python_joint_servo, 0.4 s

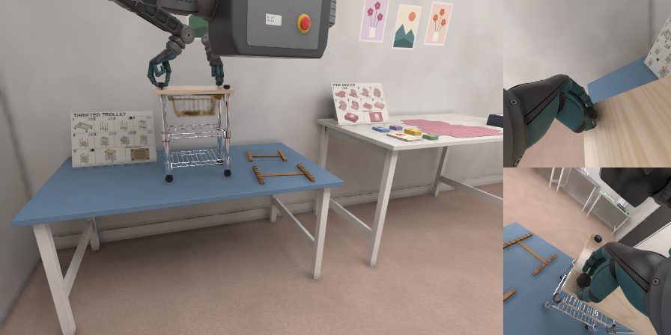R joints 86 6 -97 27 118 -113 -140, 596 -138 444, 0 0 -100, -96 27 0, 38, tips 15 20 124, 24 73 126, 6 73 125, -10 40 66. L joints 105 28 -116 102 86 -103 158, 496 180 449, 0 0 -100, -4 -100 0, 22, tips 16 -26 125, 24 -63 126, 7 -64 125, -10 -43 55. Torso joints 449. Base. Camera -744 534 529, 78 -52 -34, -54 -84 2
right.servo_j([1.505, 0.101, -1.689, 0.475, 2.053, -1.969, -2.437])
right.gripper.move(0.038)
right.move_thumb(0.015, 0.020, 0.124)
right.move_index(0.024, 0.073, 0.126)
right.move_middle(0.006, 0.073, 0.125)
right.move_ring(-0.010, 0.040, 0.066)
left.servo_j([1.829, 0.486, -2.028, 1.787, 1.494, -1.800, 2.762])
left.gripper.move(0.022)
left.move_thumb(0.016, -0.026, 0.125)
left.move_index(0.024, -0.063, 0.126)
left.move_middle(0.007, -0.064, 0.125)
left.move_ring(-0.010, -0.043, 0.055)
torso.move(0.449)
base.move(0.000, 0.000, 0.000)

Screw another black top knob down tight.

right.servo_j([1.506, 0.103, -1.688, 0.481, 2.054, -1.969, -2.434])
right.move_index(0.024, 0.074, 0.125)
right.move_middle(0.007, 0.074, 0.125)
right.move_ring(-0.010, 0.041, 0.065)
left.servo_j([1.824, 0.484, -2.041, 1.787, 1.489, -1.786, 2.768])
left.gripper.move(0.007)
left.move_thumb(0.018, -0.045, 0.120)
left.move_index(0.022, -0.052, 0.122)
left.move_middle(0.007, -0.058, 0.123)
torso.move(0.448)
